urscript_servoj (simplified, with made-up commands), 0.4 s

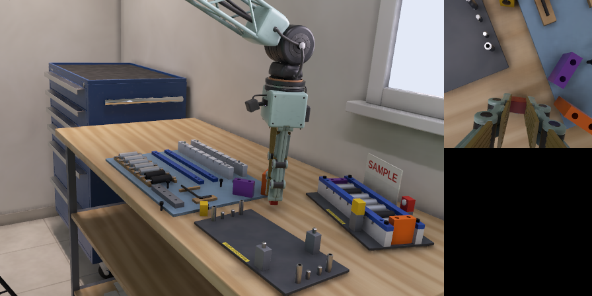R joints 11 80 37 0 64 19, 1097 -211 53, 0 0 -100, 50 87 0, 23. Torso joints 264. Base. Camera 421 -951 429, 55 79 -27, 83 -56 6
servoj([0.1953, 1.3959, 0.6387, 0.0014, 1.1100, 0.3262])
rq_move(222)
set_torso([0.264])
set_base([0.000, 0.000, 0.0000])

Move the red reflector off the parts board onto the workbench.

servoj([0.1953, 1.4011, 0.6375, 0.0016, 1.1054, 0.3261])
rq_move(238)
set_base([0.000, 0.000, -0.0001])
